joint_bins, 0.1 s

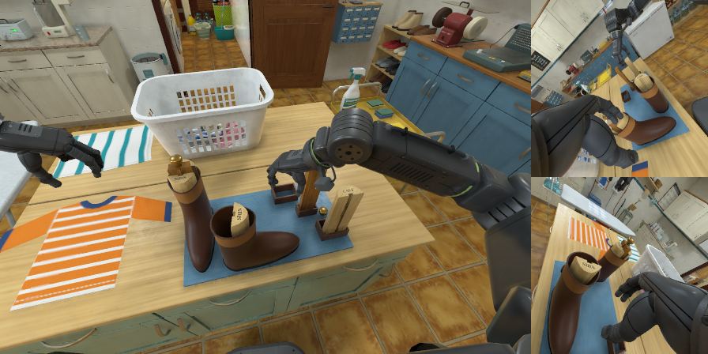R joints 66 50 -63 125 71 -70 16, 445 -87 325, 0 -1 -100, 58 81 0, 48, tips 13 9 105, 20 70 106, 5 70 105, -8 34 55, -18 33 50. L joints 114 82 -100 107 122 -75 -43, 434 319 419, -1 0 -100, -38 93 1, 52, tips 13 -7 105, 20 -72 105, 6 -72 105, -8 -34 55, -18 -33 50. Torso joints 898. Base. Head -6 48. Camera 132 -7 716, 66 -7 -74, -10 -100 0

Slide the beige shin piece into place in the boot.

129 118 126 124 132 128 119 154 128 128 128 128 128 128 128 128 128 128 128 128 128 128 128 128 128 128 128 128 128 128 166 128 128 128 128 128 128 128 128 128 128 128 128 128 128 128 128 128 128 128 128 128
